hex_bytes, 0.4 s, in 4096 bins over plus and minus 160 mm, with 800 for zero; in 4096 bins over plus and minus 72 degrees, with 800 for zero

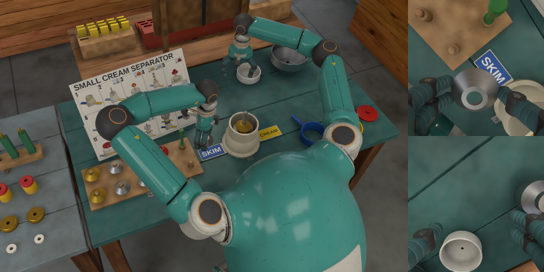R 154 1050 1098, 1 100 0, -99 1 16, 80, tips 0 -49 145, 12 48 146, -12 48 147. L 24 1048 772, 0 100 0, 34 0 94, 51, tips 0 34 145, 12 -35 147, -12 -34 146. Base. Camera 1174, 1 80 60, 100 -2 0

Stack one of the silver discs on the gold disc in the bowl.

8008008008008008005CE800800800800800800800800800619A514B6800800800B6A800800800800800800800800800800800800
